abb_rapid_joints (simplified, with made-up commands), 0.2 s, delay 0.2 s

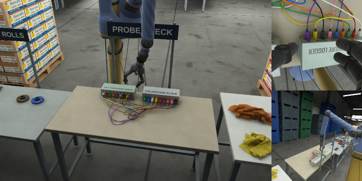R joints -26 128 -63 121 -14 10 -69, 108 -775 177, -33 3 -95, -94 10 33, 70, tips 0 -46 175, 15 46 176, -15 46 176. Torso joints 907. Base. Camera 256 -2362 1123, -6 84 -54, 100 7 0
MoveAbsJ [-26.0,128.1,-62.6,120.7,-14.2,9.6,-69.1], v10, fine, tool0;
g_MoveTo 69.5;
Set_thumb [0.0,-46.4,174.9];
Set_index [15.2,45.6,176.4];
Set_middle [-15.2,45.6,176.4];
Set_torso [907.3];
Set_base [0.0,0.0,0.0];

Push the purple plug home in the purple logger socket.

MoveAbsJ [-26.0,128.2,-62.6,120.9,-14.2,9.5,-69.0], v10, fine, tool0;
g_MoveTo 69.3;
Set_thumb [0.0,-46.9,174.7];
Set_index [15.2,45.2,177.2];
Set_middle [-15.2,45.7,177.2];
Set_base [0.1,0.0,0.0];
